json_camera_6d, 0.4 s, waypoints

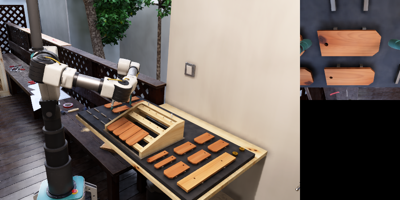R -222 18 1700, -20 81 55, -97 -7 -24, 160, tips 0 -86 199, 75 44 199, -75 43 199. Base. Camera 764, 3 -92 -39
{"arm": {"position": [-0.222, 0.018, 1.700], "rotation": [0.151, 0.583, -0.798, -0.969, -0.073, -0.236], "gripper": 0.160, "thumb": [0.000, -0.086, 0.199], "index": [0.075, 0.044, 0.199], "middle": [-0.075, 0.043, 0.199]}, "base": [0.000, 0.000, 0.000]}

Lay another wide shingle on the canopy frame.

{"arm": {"position": [-0.227, 0.039, 1.716], "rotation": [0.151, 0.584, -0.798, -0.969, -0.073, -0.237], "gripper": 0.160, "thumb": [0.000, -0.086, 0.199], "index": [0.074, 0.043, 0.199], "middle": [-0.075, 0.044, 0.200]}, "base": [0.000, 0.000, 0.000]}
